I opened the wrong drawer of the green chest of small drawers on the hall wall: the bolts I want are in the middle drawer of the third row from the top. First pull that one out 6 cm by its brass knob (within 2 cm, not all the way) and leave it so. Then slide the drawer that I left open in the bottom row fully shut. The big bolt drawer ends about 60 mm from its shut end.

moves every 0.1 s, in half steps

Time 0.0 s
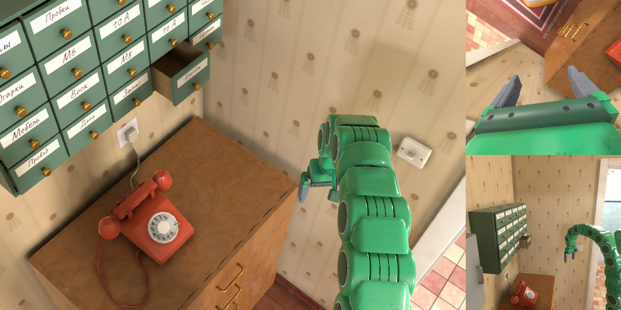C553 R568770424500600500401500489094e567684360

R501504502
R498502504504498502500
R488496507511494507493
R474486511519492512500
R456472516527490514496
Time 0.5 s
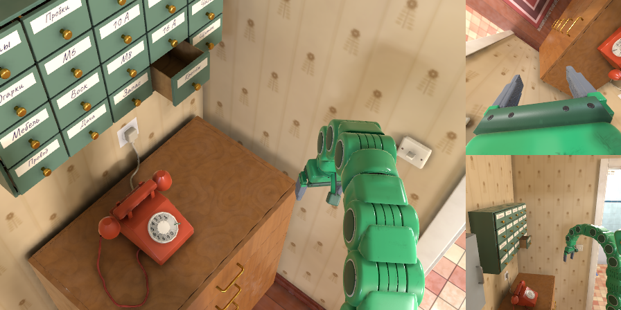C553 R563768426494599510401496485083e569683355

R439458519531486517500
R426448520532486519496
R415444522532486519500
R411440522533486517496
R411440522533486517500
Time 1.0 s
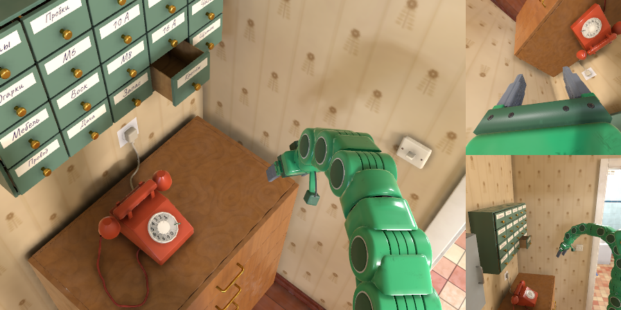C553 R541753431476590537406488469075e570680342

R411438522533486520495
R411438522533486520500
R411436522533486520496
R411434522533486520500
R410436520533486517496
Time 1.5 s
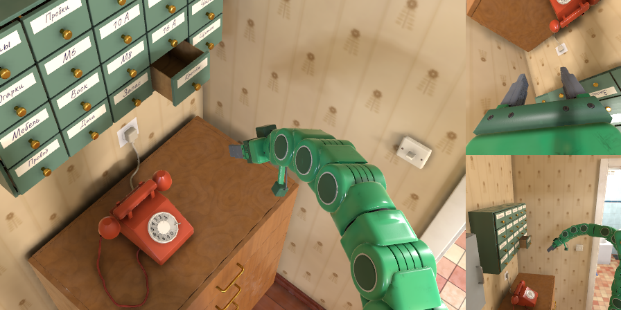C553 R517735436457571556413484453062e570679336

R410438520533486517500
R409438523533486520496
R409440523533484520500
R409442523534484519496
R412442524533486520500
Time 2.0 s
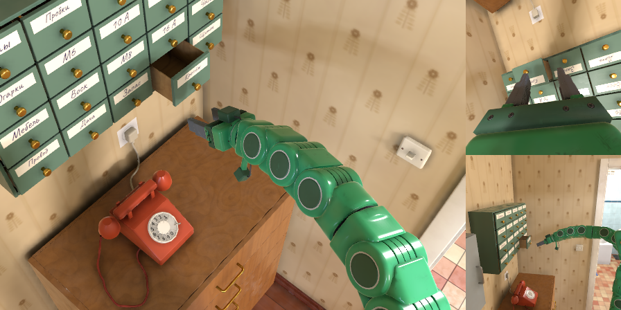C553 R491718442439544566423487437054e569682339

R410442525533486520495
R411446527534486519500
R412450528534486519496
R420458530533486520500
R437468530530488520500
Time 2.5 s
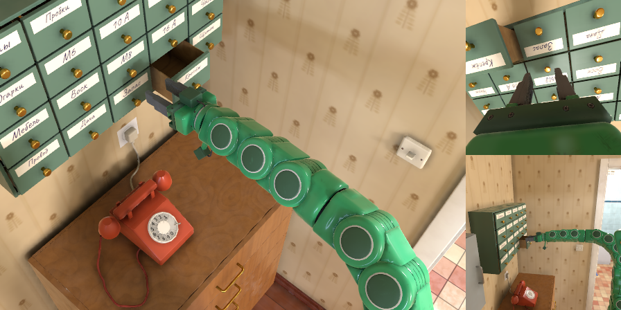C553 R468704448426514565434495425045e566691355

R455480526525490515500
R471492522519492512500
R485502514511496507500
R495504507
hold
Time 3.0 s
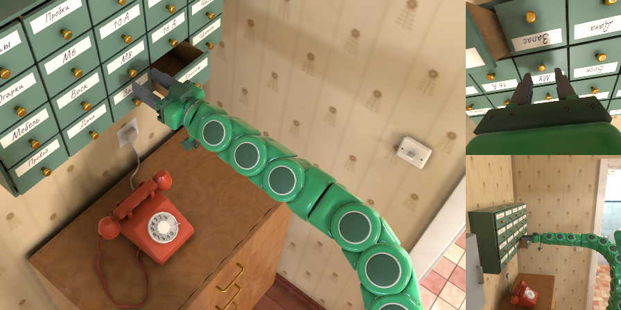C553 R462702452422501563437500422045e567704366

R502502503501500502500
hold
hold
hold
hold
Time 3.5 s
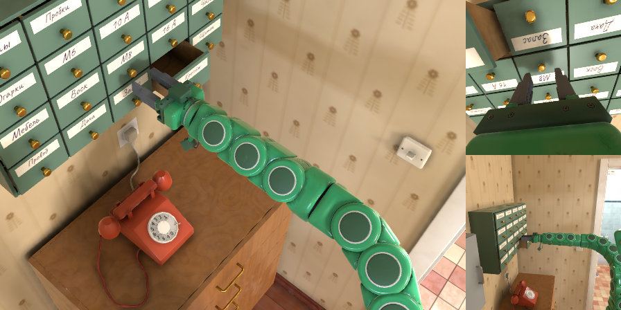C553 R462702452422500563437500422045e567704367

R506504506
hold
hold
R502504503
hold
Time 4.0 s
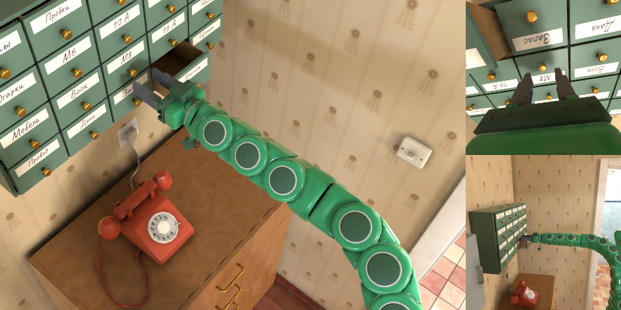C553 R462702452422500563437500422045e567705367

R502504503500500500496
R500504507
R494504510
R487506517
R477508525500500500495
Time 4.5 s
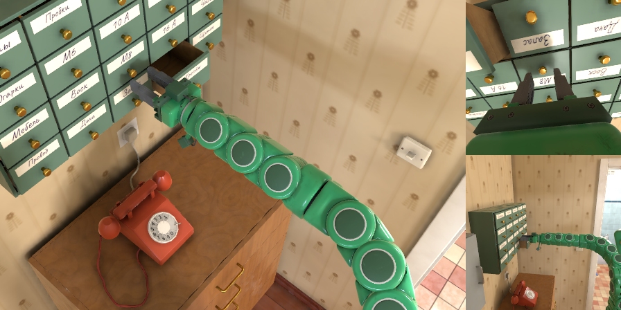C553 R459703454422500562438500422036e565705369

R475508529
R476506526
R479506519
R488502514
hold
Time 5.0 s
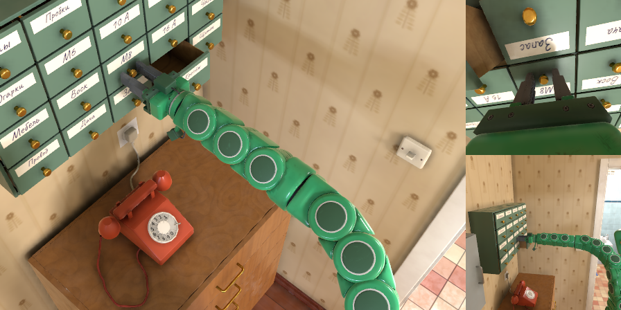C553 R454703459422500562438500422036e558708373

R500502504500502500497
R502502503500502500497
R504502502500500500467
hold
hold
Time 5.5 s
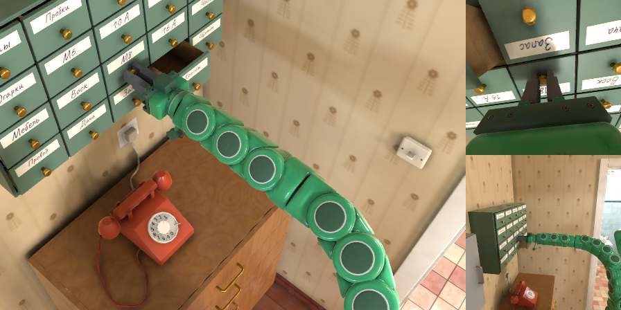C553 R454703459422501563437500422017e557707373

hold
hold
R505504501
R511504498
R520504491
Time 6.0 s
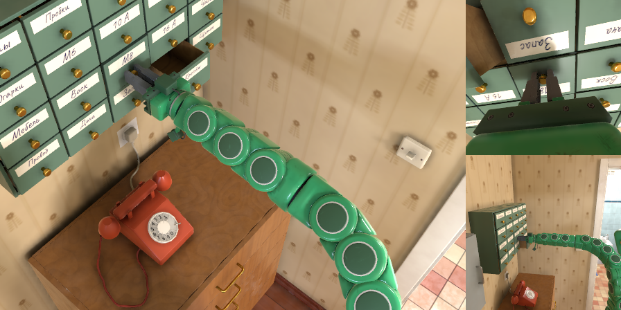C553 R455703458422500563437500422017e558707372

R528502484
R531502482
R532502479
R532502479
R530502480
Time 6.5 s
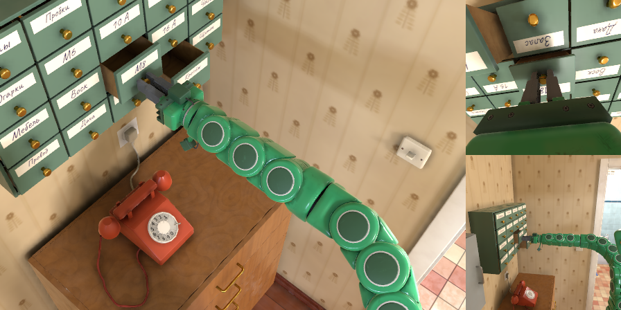C553 R462703452423500563437500423017e567705367

R524502486
R518502492
R510502497
hold
hold
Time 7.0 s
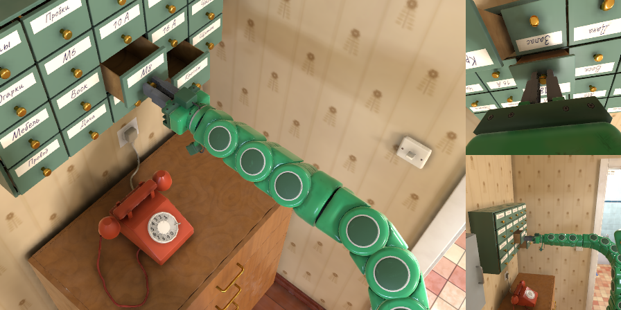C553 R465703450423500563437500423017e570704365

R504502502500498500527
hold
hold
hold
hold
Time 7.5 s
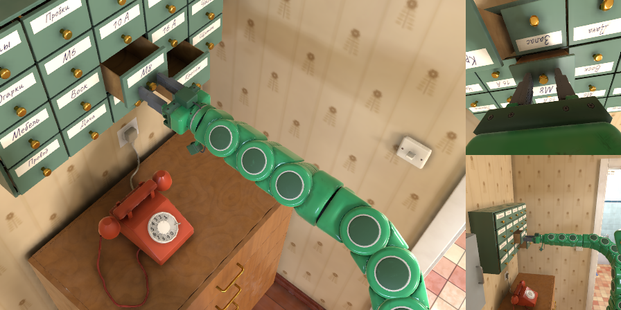C553 R465703450422501563437500422044e571705365

hold
R505504501500500500516
R514504496
R527510495
R548522499
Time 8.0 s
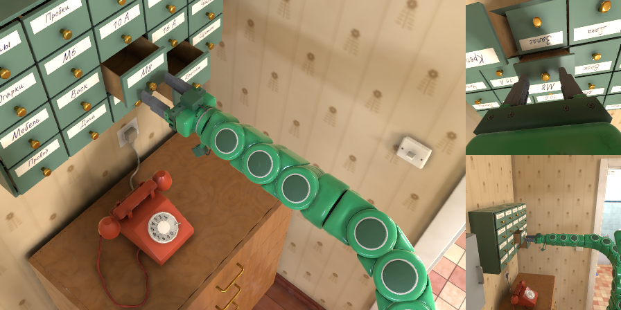C553 R469704449422500563437501422060e574705364

R563538509
R573552526
R571556537
R550544533498500501500
R530532527
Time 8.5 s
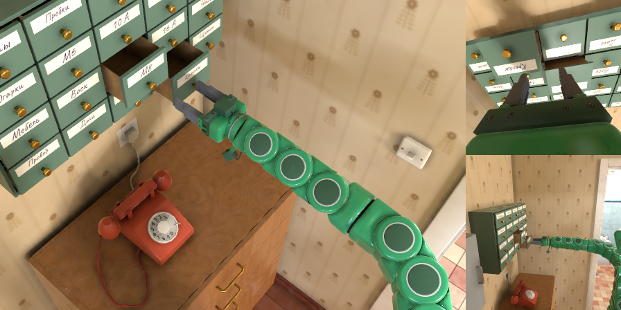C553 R485715455422500563437500422060e588719367

R520528523
R523526524
R524524525
R525528534
R528540551
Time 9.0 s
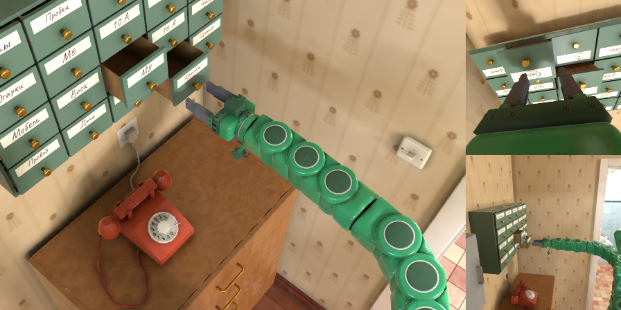C553 R491722462422500563437500422060e590724370

R519542561
R495528554e467492531
R472516547e453482530
R463508540e448480526
R464502533e450480522
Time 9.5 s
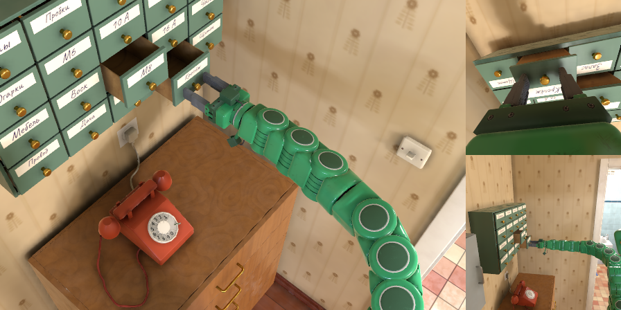C553 R486727475422500563437500422060e582725379

R460502530e449480520
R461502532
R464500533
R464502530
R468504524e455486515
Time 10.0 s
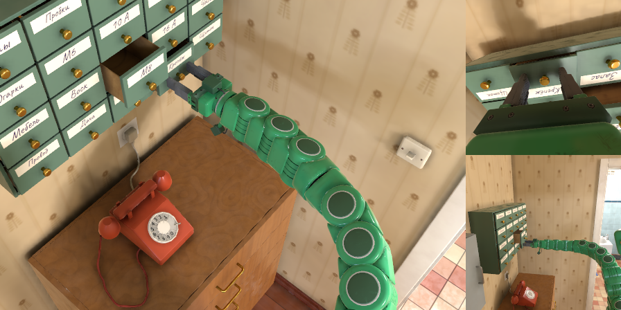C553 R476727483422500563437500422060e569723385

R476502519
R483500515
R490502511
hold
R500502504
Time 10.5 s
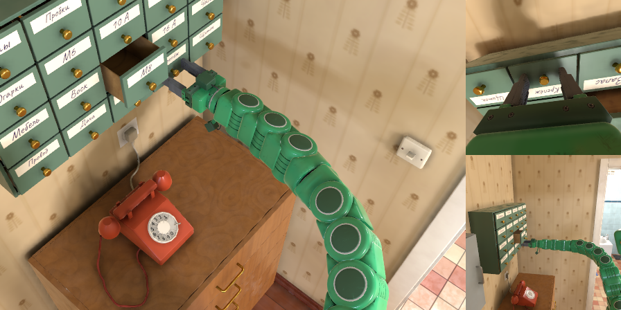C553 R473727485422500563437500422060e564722387

hold
hold
hold
hold
R508504498
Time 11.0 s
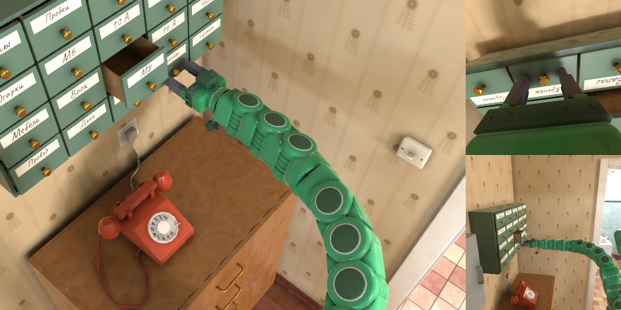C553 R473727485422500563437500422060e564722387

R517504490500500500506
R533502478
R548500467500500500517
R561498457e568482465
R563504454500498500512e569478460
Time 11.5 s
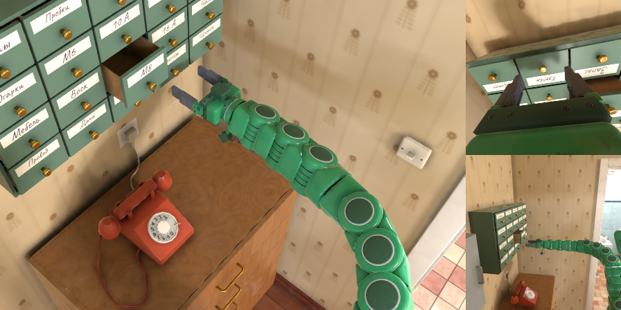C553 R484727476423500563437500423088e576723382

R564502458e564476458
R555502463e549472462
R541502476
R525506488
R515504498
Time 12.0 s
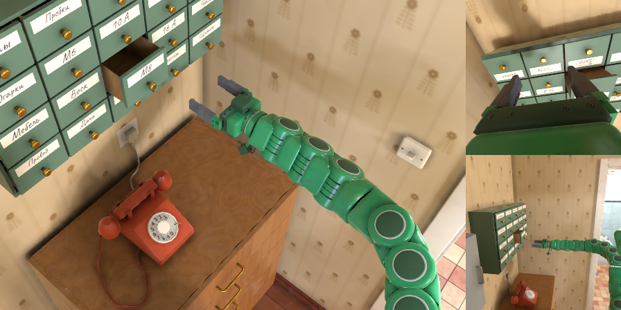C553 R495727468422499563437500422092e589721374

R508504502499500498500
hold
hold
hold
hold
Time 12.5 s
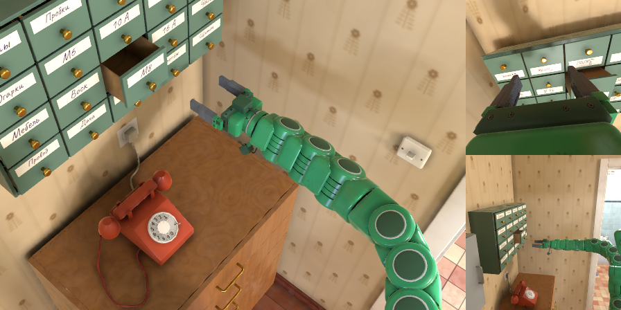C553 R495727468422500563437500422092e589720373

hold
hold
hold
hold
hold
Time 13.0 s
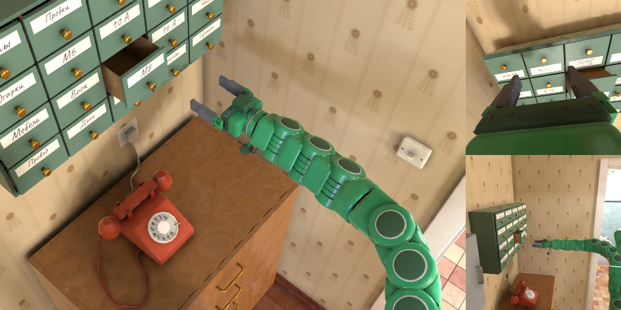C553 R495727468422500563437500422092e589720373

hold
hold
hold
hold
hold
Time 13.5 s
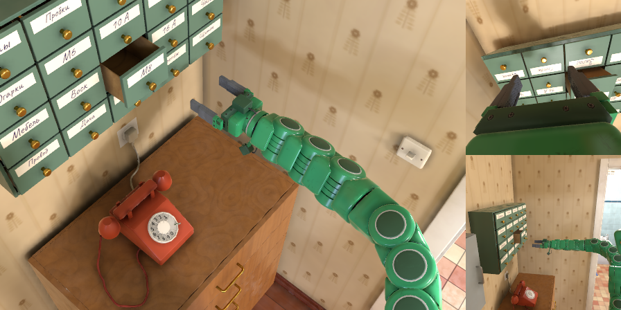C553 R495727468422500563437500422092e589720373

done
